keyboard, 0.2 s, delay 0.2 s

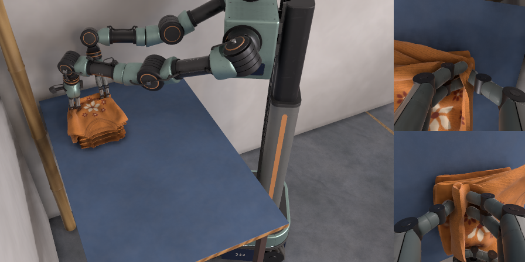R -383 1106 1406, 14 93 -35, 40 -38 -84, 15, tips 0 -15 144, 12 17 146, -12 17 146. L -494 1114 1342, -18 97 17, -40 -23 89, 0, tips 0 17 143, 12 3 145, -12 1 142. Base. Camera 1201, 0 68 73, 100 0 0

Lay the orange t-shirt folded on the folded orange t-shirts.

R> a7 s3 k1 j2 x2 thumb 0 -3 2 index 0 2 1 middle 0 3 1
